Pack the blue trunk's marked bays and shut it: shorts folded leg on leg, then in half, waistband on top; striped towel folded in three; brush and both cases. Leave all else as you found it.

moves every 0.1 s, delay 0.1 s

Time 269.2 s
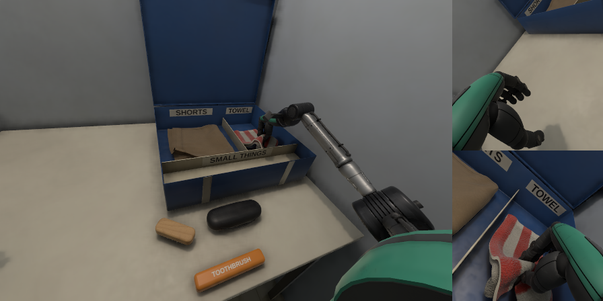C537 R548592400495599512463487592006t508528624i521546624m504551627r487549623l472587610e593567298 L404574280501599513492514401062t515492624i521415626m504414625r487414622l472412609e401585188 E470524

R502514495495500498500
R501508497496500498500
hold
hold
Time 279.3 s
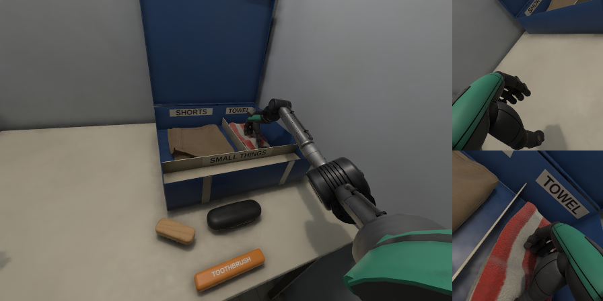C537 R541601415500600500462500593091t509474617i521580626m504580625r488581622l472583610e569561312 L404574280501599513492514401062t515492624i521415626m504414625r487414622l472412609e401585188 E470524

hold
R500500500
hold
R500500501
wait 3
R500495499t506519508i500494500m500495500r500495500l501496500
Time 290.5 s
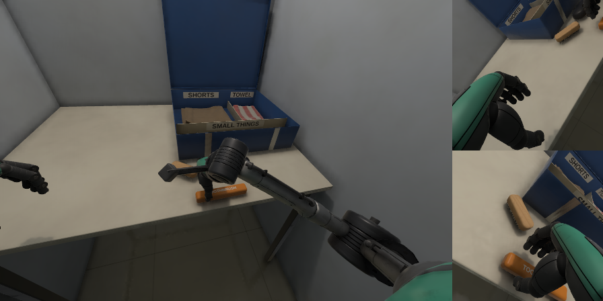C538 R494596326501600500469500595047t515516625i521578625m504578626r488578622l472581609e578582289 L412574293503599513478513403062t515492624i521415626m504414625r487414622l472412609e397585202 E478524

R499510499
R499510499
R500509499
R500505499
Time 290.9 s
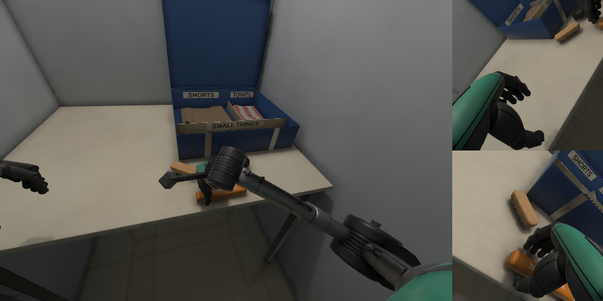C538 R493601326501600500469500595047t515516625i521578625m504578626r488578622l472581609e579584287 L412574293503599513478514403062t515492624i521415626m504414625r487414622l472412609e397585202 E478524

hold
hold
Rt500505500i500497500m500497500r500497500l500498500
Rt500510500i500491500m500491500r500491500l500492500
Rt500513500i500488500m500488500r500488500l500488500
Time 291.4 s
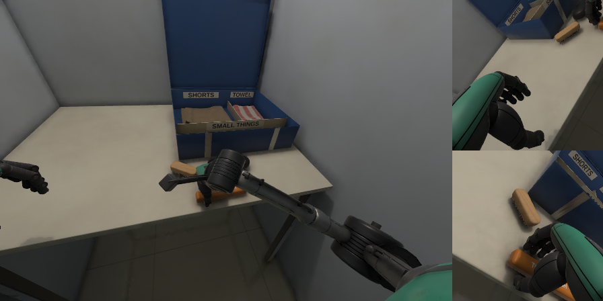C538 R493602326501600500469500595043t515518625i521576625m504576626r488577622l472579609e579584286 L412574293503599513478514403062t515492624i521415626m504414625r487414622l472412609e397585202 E478524

Rt500512500i500488500m500487500r500487500l500488500
Rt500502499i500498499m500499499r500494500
R500500500t501509497i500498498m500500498r500498499
Rt501516495i500495498m500499498r500498499
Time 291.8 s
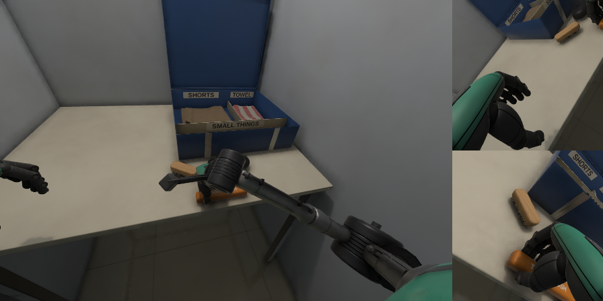C538 R493602326501600500469500595028t515525625i521567625m504567625r488565622l472566609e579584286 L412574293503599513478514403062t515492624i521415626m504414625r487414622l472412609e397585202 E478524

Rt501518495i500493498m500497499
Rt500516496i500491498m500496499r500498499
Rt500515496m500495499r500497499
hold
Rr500498499
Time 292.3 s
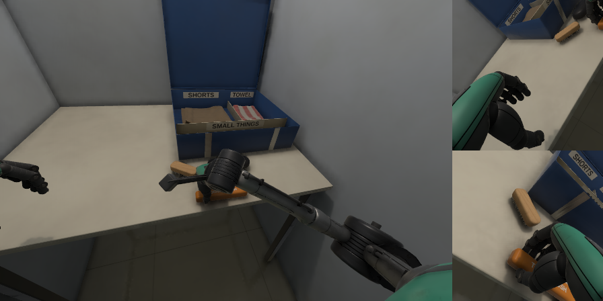C538 R493602326501600500469500595025t516528624i521568625m504567625r487567621l472565609e579584286 L412574293503599513478514403062t515492624i521415626m504414625r487414622l472412609e397585202 E478524

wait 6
R500493500t499515496r501498500
R501487501
R501484501
R501484501
R501484501
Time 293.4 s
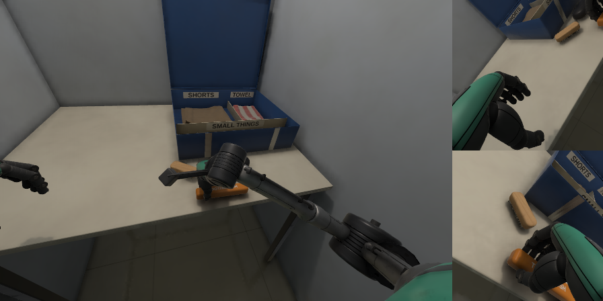C538 R494598326500600500469500595025t515528624i521568625m504568625r488567622l472565609e578583288 L412574293503599513478514403062t515492624i521415626m504414625r487414622l472412609e397585202 E478524

R500483501
R501483501
R501485501
R501491501
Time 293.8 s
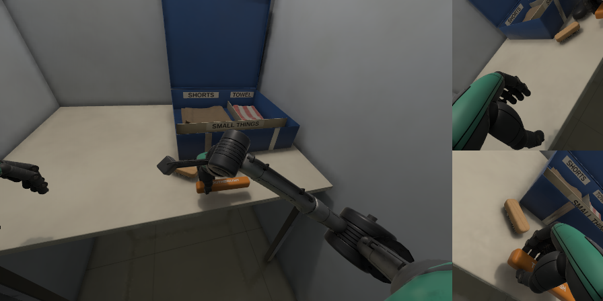C538 R494591327500600500469500595025t515528624i521568625m504568625r488567622l472565609e576582290 L412574293503599513478514403062t515492624i521415626m504414625r487414622l472412609e397585202 E478524

hold
hold
R507492509
R514484517500500501500
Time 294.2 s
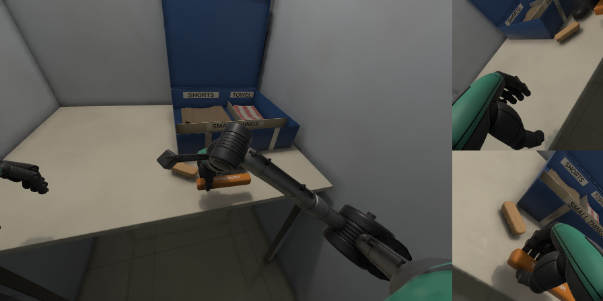C538 R494589327500600500469500595025t515528624i521568625m504568625r488567622l472565609e576581291 L412574293503599513478513403062t515492624i521415626m504414625r487414622l472412609e397585202 E478524

R518480522
R518480522500500501500
R517480522e510487506
R517481521
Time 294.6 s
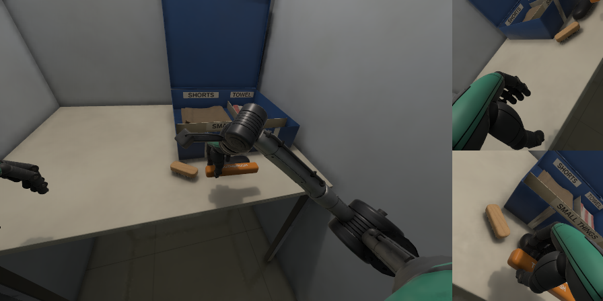C538 R500582335499600499469500595025t515528624i521568625m504568625r488567622l472565609e579577292 L412574293503599513478514403062t515492624i521415626m504414625r487414622l472412609e397585202 E478524

R518481521500500501500
R518481521
R518480522
R517480522t499515496r500496499
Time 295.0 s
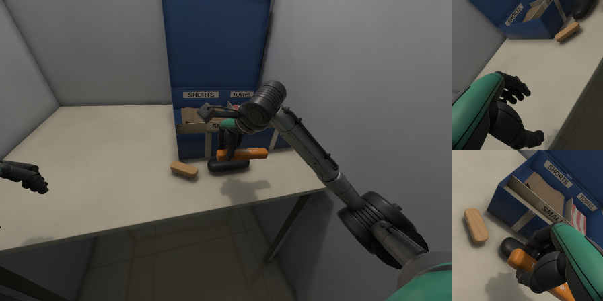C538 R508574344498600499469500595025t515528624i521568625m504568625r488567622l472565609e582572294 L412574293503599513478514403062t515492624i521415626m504414625r487414622l472412609e397585202 E478524

R517480522500500501500
R517482521
R518488523500501501500
R518495524500501501500
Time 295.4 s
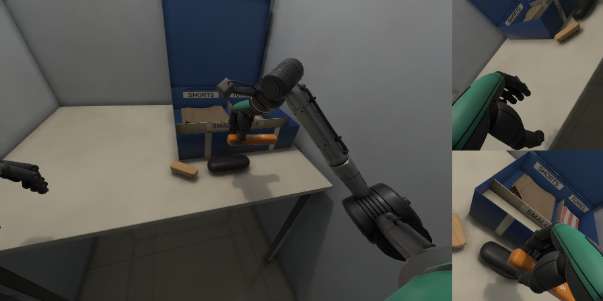C538 R515566353497600499469500595025t515527624i521568625m504567625r488567622l472565609e583568297 L412574293503599513478514403062t515492624i521415626m504414625r487414622l472412609e397585202 E478524

R519498525
R518498525500500501500
R518498525500500502500
R518498525
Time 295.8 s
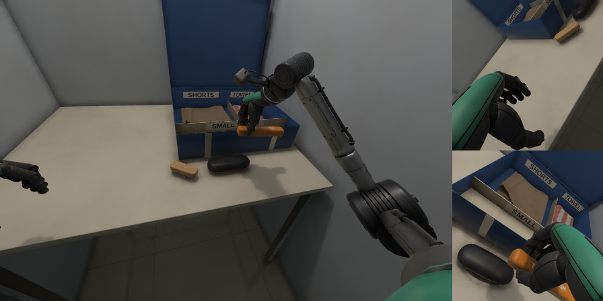C538 R522565364496600498470501595025t515527624i521568625m504567625r488567622l472565609e585566297 L412574293503599513478514403062t515492624i521415626m504414625r487414622l472412609e397585202 E478524

R518498525500501501500
R518498525500501501500
R518499525
R518499525500501501500
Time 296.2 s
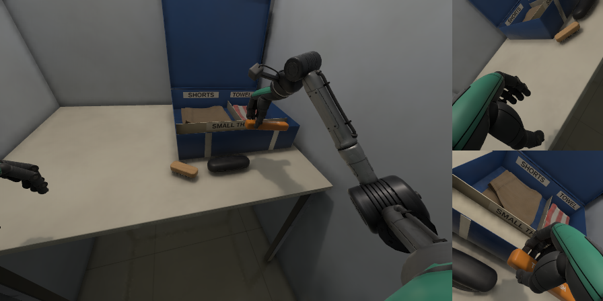C538 R530564375493600497470500595025t515527624i521568625m504567625r488567622l472565609e584563298 L412574293503599513478514403062t515492624i521415626m504414625r487414622l472412609e397585202 E478524

R518498525500501502500
R518498525
R518498525
R517499525500500501500
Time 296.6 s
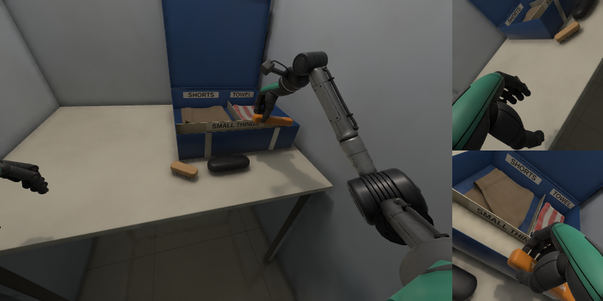C538 R537564385491600497471500596025t515527624i521568625m504567625r488567622l472565609e583560301 L412574293503599513478514403062t515492624i521415626m504414625r487414622l472412609e397585202 E478524

R516503525
R514507526500500501500
R513509526
R511508524501501501500
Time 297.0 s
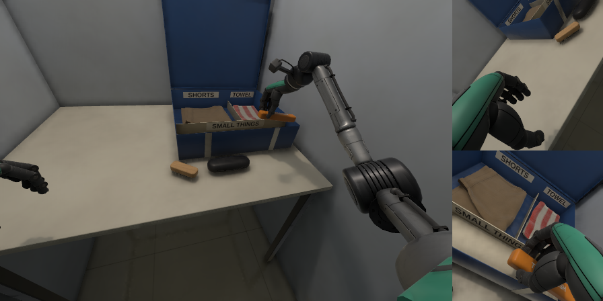C538 R544565396490599496471501596025t515527624i521568625m504567625r488567622l472565609e579556304 L412574293503599513478514403062t515492624i521415626m504414625r487414622l472412609e397585202 E478524

R507505515501501501500
R503502505
hold
hold
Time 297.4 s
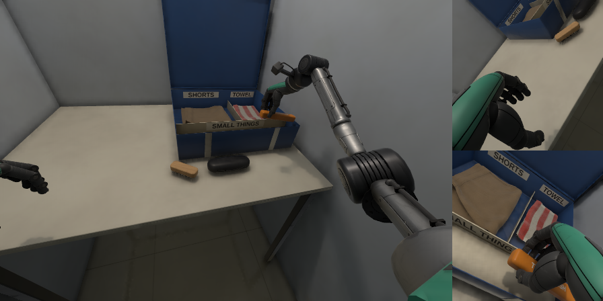C538 R547568403488599496471500596025t515527624i521568625m504567625r488567622l472565609e576553306 L412574293503599513478513403062t515492624i521415626m504414625r487414622l472412609e397585202 E478524

hold
hold
R500499500
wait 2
R500499499
hold
R500500500
R500506500500499500500
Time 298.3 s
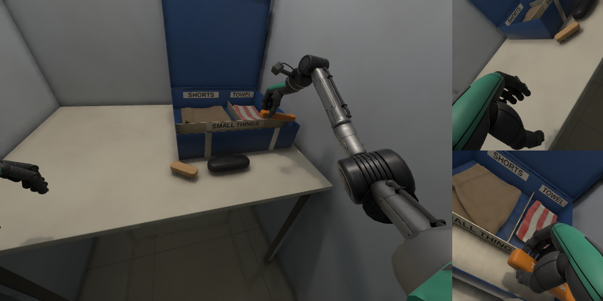C538 R547567402489599497471500596025t515527624i521568625m504567625r488567622l472565609e576553306 L412574293503599513478513403062t515492624i521415626m504414625r487414622l472412609e397585202 E478524

R501512500500498500500
R502515500500498499500
R501515501500498499500
R501515500501498500500
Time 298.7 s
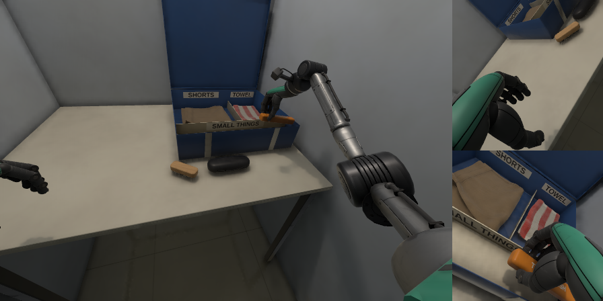C538 R547572403489599496469500595025t515527624i521568625m504567625r488567622l472565609e576554305 L412574293503599513478513403062t515492624i521415626m504414625r487414622l472412609e397585202 E478524

R501515500501498500500
R501511500
R500507500
R500505500t498515496i499492499m501495498r501496498
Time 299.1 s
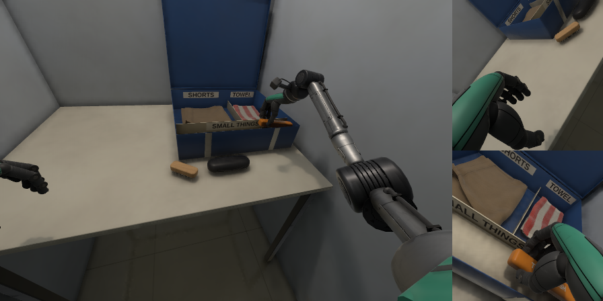C538 R548578403489599497467499594025t515527624i521568625m504567625r488567622l472565609e577557304 L412574293503599513478513403062t515492624i521415626m504414625r487414622l472412609e397585202 E478524

R500505500
R500505500
R500505499m500495498r500497499
R500505499
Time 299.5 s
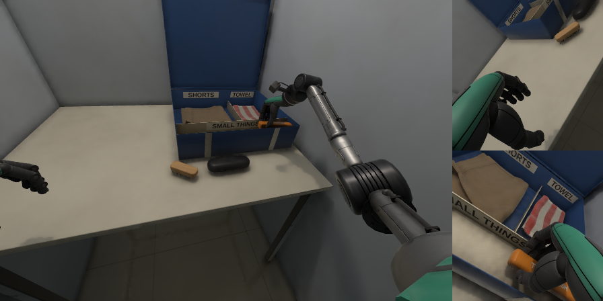C538 R548580403490599497467499594025t514527624i521567626m505567625r488566621l472565609e577558304 L412574293503599513478514403062t515492624i521415626m504414625r487414622l472412609e397585202 E478524

R500505500
hold
hold
hold
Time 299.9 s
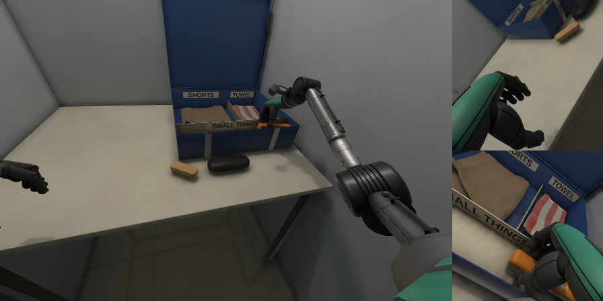C538 R548582403489599497467499594025t514527624i520567626m505567625r488566621l472565609e577559304 L412574293503599513478514403062t515492624i521415626m504414625r487414622l472412609e397585202 E478524

R500501500500500499500
R500502500500500498500
R499503500500500497500
R499503500501500497500t500516496i500493498r500498499
hold
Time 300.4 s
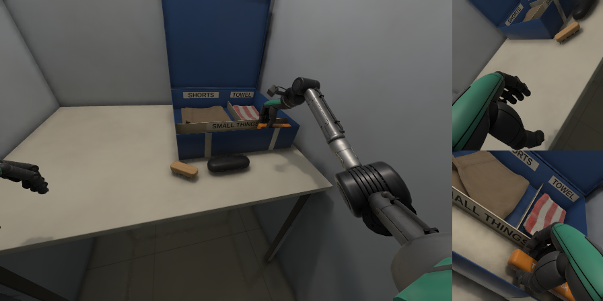C538 R548582403492600498467499594025t514527624i520567626m505567625r488566621l472565609e577559304 L412574293503599513478514403062t515492624i521415626m504414625r487414622l472412609e397585202 E478524

R500502500
hold
hold
Rt500512497i500495499m500497499r500499500
Rt500504499i500498500m500499500
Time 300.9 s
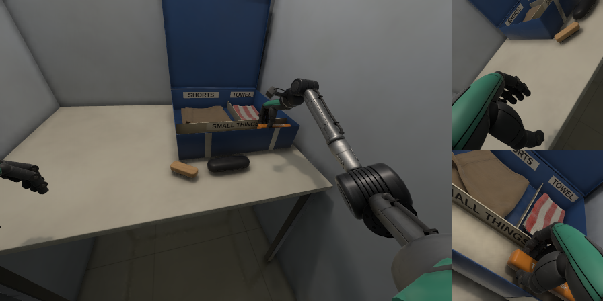C538 R548583403493600499467499594025t514526624i521567625m505566624r488567621l472565609e578560303 L412574293503599513478514403062t515492624i521415626m504414625r487414622l472412609e397585202 E478524

Rt500499500i500501500m500501500r500501500l500501500
Rt500499500i500501500m500502500r500501500l500502500
Rt500499500i500502500m500503500r500503500l500503500
Rt500499500i500503500m500504500r500503500l500503500
